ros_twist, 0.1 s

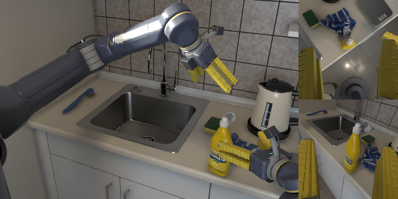R 715 124 1123, 6 99 -15, 100 -6 1, 110. L 704 256 1263, 57 -2 -82, 16 -98 13, 110. Camera 170 -430 1642, 37 81 -46, 91 -41 0

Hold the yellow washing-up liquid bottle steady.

right_twist: {linear: {x: 0.077, y: 0.087, z: -0.131}, angular: {x: -0.08, y: 0.04, z: -0.07}}
right_gripper: {position: 0.110}
left_twist: {linear: {x: 0.160, y: -0.007, z: -0.042}, angular: {x: 0.22, y: 0.41, z: 0.40}}
left_gripper: {position: 0.110}
